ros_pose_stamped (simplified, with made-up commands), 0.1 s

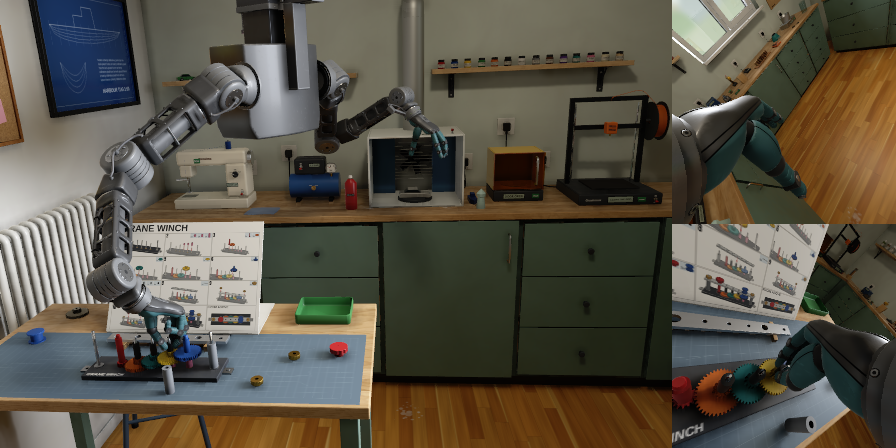R 179 -619 73, 0 1 -100, 17 99 1, 5, tips 16 38 123, 24 57 125, 6 59 125, -10 43 56. L 303 439 354, 0 0 -100, -100 0 0, 96, tips 15 12 123, 21 -106 124, 4 -106 125, -13 -107 122. Base. Camera 1159 -1285 660, -57 77 -28, 81 58 -5
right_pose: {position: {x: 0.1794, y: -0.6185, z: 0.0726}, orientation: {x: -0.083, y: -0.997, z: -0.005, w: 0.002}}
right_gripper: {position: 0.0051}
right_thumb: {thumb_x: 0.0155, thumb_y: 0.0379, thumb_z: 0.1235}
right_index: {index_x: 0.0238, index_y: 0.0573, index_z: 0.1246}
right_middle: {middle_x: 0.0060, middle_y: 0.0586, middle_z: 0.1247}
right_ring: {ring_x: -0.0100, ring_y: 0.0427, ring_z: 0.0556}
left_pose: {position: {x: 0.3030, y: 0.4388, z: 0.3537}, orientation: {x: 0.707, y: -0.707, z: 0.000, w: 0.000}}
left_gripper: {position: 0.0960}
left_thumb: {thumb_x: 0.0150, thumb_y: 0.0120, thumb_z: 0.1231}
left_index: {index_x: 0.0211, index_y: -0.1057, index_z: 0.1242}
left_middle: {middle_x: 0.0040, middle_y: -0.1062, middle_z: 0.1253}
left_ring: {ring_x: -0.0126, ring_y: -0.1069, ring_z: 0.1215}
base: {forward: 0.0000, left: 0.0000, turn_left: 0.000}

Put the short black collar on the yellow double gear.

right_pose: {position: {x: 0.1794, y: -0.6190, z: 0.0752}, orientation: {x: -0.083, y: -0.997, z: -0.005, w: 0.002}}
right_gripper: {position: 0.0039}
right_thumb: {thumb_x: 0.0156, thumb_y: 0.0373, thumb_z: 0.1235}
right_index: {index_x: 0.0237, index_y: 0.0578, index_z: 0.1246}
right_middle: {middle_x: 0.0060, middle_y: 0.0591, middle_z: 0.1247}
right_ring: {ring_x: -0.0100, ring_y: 0.0428, ring_z: 0.0556}
